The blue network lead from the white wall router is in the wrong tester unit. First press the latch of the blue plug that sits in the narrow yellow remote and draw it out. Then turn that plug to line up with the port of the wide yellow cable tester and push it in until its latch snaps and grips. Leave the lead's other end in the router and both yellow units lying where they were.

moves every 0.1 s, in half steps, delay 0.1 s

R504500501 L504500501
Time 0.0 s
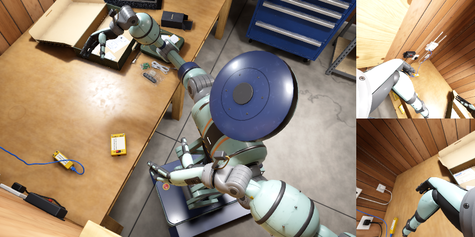C562 R423717432470541414418535545096t515488623i521606624m504606625r487607622e502758480 L503684314456540580578474556096t515512623i521394624m504394625r487393622e618671250

E508497
E530488
E562476
E595463
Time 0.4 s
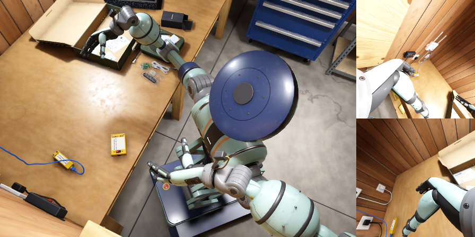C562 R423717432471541414418535545096t515488623i521606624m504606625r487607622e502758480 L503684314456540580578474556096t515512623i521394624m504394625r487393622e618671250

R504498501 E623452
E642445
E650442
E646444
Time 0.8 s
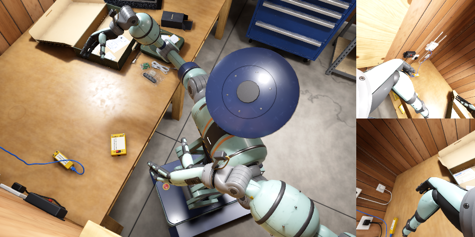C562 R423717432471541414418535545096t515488623i521606624m504606625r487607622e502758480 L503684314456540580578474556096t515512623i521394624m504394625r487393622e618671250

E629450
E603460
E568474
hold
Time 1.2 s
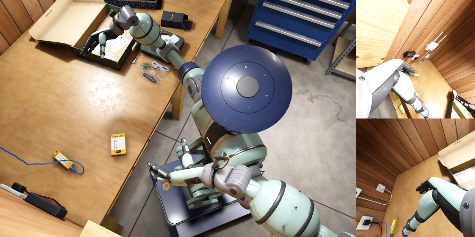C562 R423717432471541414418535545096t515488623i521606624m504606625r487607622e502758480 L503684314456540580578474556096t515512623i521394624m504394625r487393622e618671250

hold
hold
hold
hold
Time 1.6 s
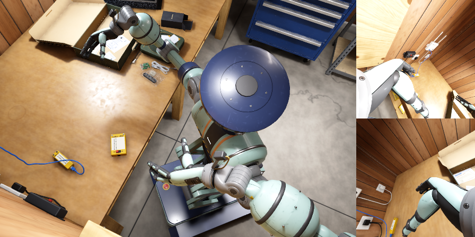C562 R423717432471541414418535545096t515488623i521606624m504606625r487607622e502758480 L503684314456540580578474556096t515512623i521394624m504394625r487393622e618671250

hold
hold
E492502
E471507
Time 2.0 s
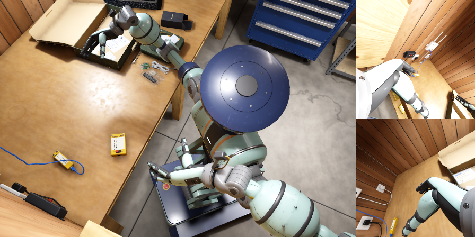C562 R423717432471541414418535545096t515488623i521606624m504606625r487607622e502758480 L503684314456540580578474556096t515512623i521394624m504394625r487393622e618671250

E441514
E408522
E379528
E358533
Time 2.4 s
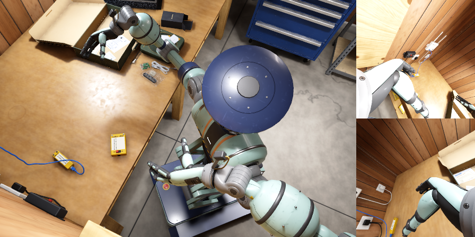C562 R423717432471541414418535545096t515488623i521606624m504606625r487607622e502758480 L503684314456540580578474556096t515512623i521394624m504394625r487393622e618671250

E347536
E348536
E359534
E380529
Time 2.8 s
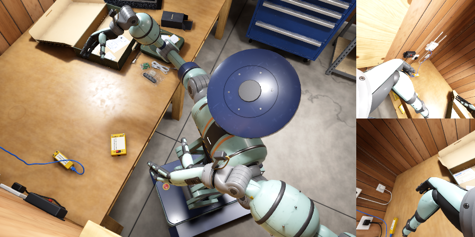C562 R423717432471541414418535545096t515488623i521606624m504606625r487607622e502758480 L503684314456540580578474556096t515512623i521394624m504394625r487393622e618671250

E409522
E444513
hold
hold
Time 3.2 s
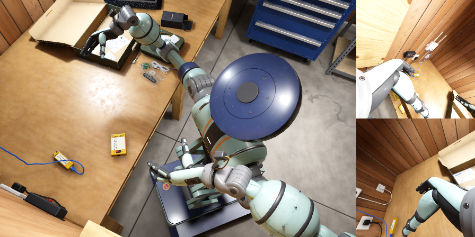C562 R423717432471541414418535545096t515488623i521606624m504606625r487607622e502758480 L503684314456540580578474556096t515512623i521394624m504394625r487393622e618671250

hold
hold
hold
hold
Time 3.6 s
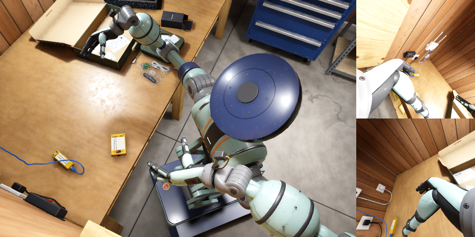C562 R423717432471541414418535545096t515488623i521606624m504606625r487607622e502758480 L503684314456540580578474556096t515512623i521394624m504394625r487393622e618671250

hold
Li499500500m500505500r500501500
Li497500500m500529496r500518501
Li496500500m501553477r501547490
